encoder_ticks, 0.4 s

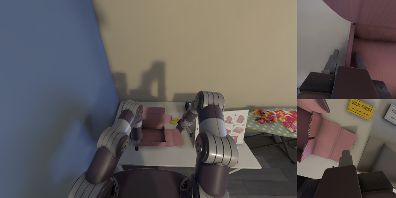R joints 9 38 24 101 3 5 -47, 465 -251 893, 19 -2 -98, 56 -82 13, 0. L joints -20 67 8 114 27 -44 -9, 467 117 808, 56 13 -82, -1 -99 -16, 46. Torso joints 772. Base. Camera 23 0 1653, 73 1 -69, 2 -100 0
2149,2485,2322,3198,2086,2108,1510,0,1824,2813,2139,3348,2354,1551,1949,46,772,0,0,2048

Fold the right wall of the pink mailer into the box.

2223,2520,2424,3185,2023,1820,1833,0,1821,2826,2141,3338,2360,1536,1950,46,771,0,0,2048
